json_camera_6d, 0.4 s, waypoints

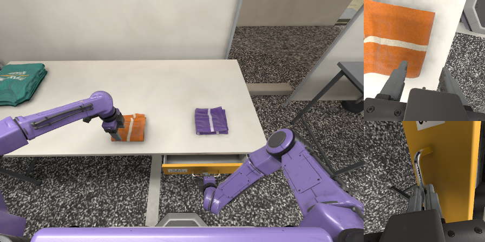R 123 287 819, 0 -12 99, -1 -99 -12, 10. L -295 53 750, 0 58 82, 1 82 -58, 59. Base. Head 0 54. Camera 1522, 0 -58 -81
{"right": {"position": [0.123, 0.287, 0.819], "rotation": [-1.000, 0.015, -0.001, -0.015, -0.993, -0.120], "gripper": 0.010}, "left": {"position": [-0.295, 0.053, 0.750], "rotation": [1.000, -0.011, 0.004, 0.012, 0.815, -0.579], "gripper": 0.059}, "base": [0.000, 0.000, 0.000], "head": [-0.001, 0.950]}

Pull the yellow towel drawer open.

{"right": {"position": [0.124, 0.370, 0.761], "rotation": [-1.000, 0.005, -0.004, -0.005, -0.997, 0.076], "gripper": 0.000}, "left": {"position": [-0.295, 0.053, 0.749], "rotation": [1.000, -0.011, 0.004, 0.012, 0.816, -0.578], "gripper": 0.059}, "base": [0.000, 0.000, 0.000], "head": [-0.003, 0.950]}
